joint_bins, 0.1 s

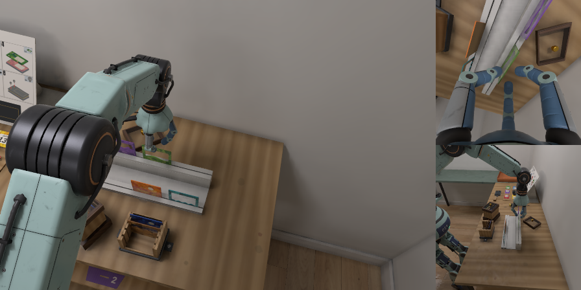R joints -5 43 70 0 60 2, 603 55 951, 0 1 -100, 100 6 0, 26, tips 0 -21 147, 19 11 146, -18 11 147. Torso joints 285. Base. Camera 97 -197 1701, 59 9 -80, 28 -95 10

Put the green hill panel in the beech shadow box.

128 130 129 127 125 129 34 128 130 128 127 128 128 129 127 128 128 128 128 128
